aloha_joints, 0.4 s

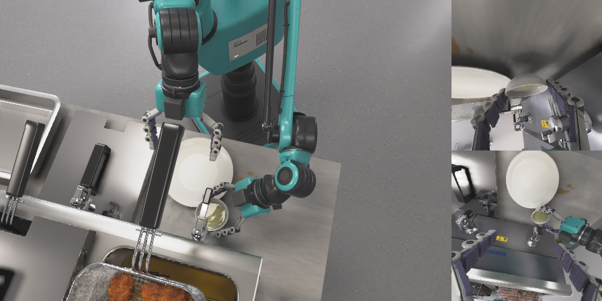R joints 21 -10 115 -12 62 25, 441 -386 254, 37 -34 -87, 68 73 1, 116. L joints -34 66 124 47 77 -79, 547 -398 57, -23 -71 -66, 95 -30 0, 83. Torso joints 221. Camera 703 -396 911, -31 12 -94, 51 86 -6
[-0.602, 1.154, 2.162, 0.823, 1.352, -1.375, 0.72, 0.367, -0.169, 2.011, -0.206, 1.084, 0.434, 1.00, 0.221]

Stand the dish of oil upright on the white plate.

[-0.643, 1.015, 2.328, 0.814, 1.329, -1.346, 0.63, 0.376, -0.187, 1.990, -0.207, 1.082, 0.426, 1.00, 0.221]
